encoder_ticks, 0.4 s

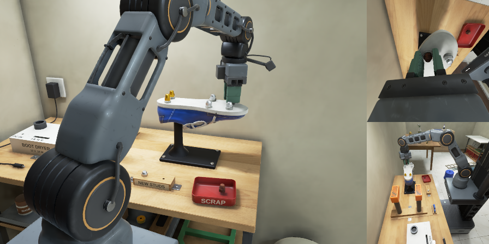R joints 10 33 72 0 75 -128, 586 -97 950, -1 0 -100, -89 -45 0, 23. Torso joints 385. Base. Camera -197 -277 1203, 85 36 -39, 39 -92 -1
2167,2425,2867,2048,2903,597,23,385,0,0,2048

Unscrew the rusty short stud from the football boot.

2166,2426,2867,2046,2903,1213,23,385,0,0,2048
